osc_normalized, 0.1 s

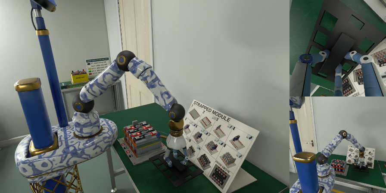R 385 -383 83, -1 0 -100, 100 6 -1, 38, tips 0 -31 147, 20 14 145, -20 15 145. Base. Camera -28 -965 665, 40 85 -34, 90 -44 -6

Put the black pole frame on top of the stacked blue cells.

[-0.014, 0.100, 0.116, 0.002, 0.004, -0.008, 0.68, 0.000, 0.000, 0.000, -0.013, 0.010, -0.002, 0.011, 0.010, -0.002, 0.000, 0.000, 0.000]
